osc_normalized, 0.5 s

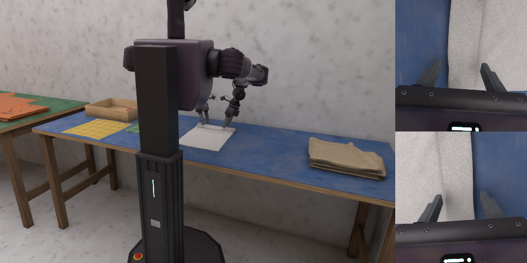R 562 -66 36, -14 30 -94, 99 0 -15, 69. L 561 72 35, -15 -30 -94, -99 0 15, 73. Base. Camera -960 -540 576, 86 38 -35, 40 -92 0

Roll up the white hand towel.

[0.088, -0.002, -0.039, 0.047, 0.033, 0.000, 0.46, 0.088, 0.001, -0.035, -0.038, 0.027, -0.001, 0.48, 0.000, 0.000, 0.000]
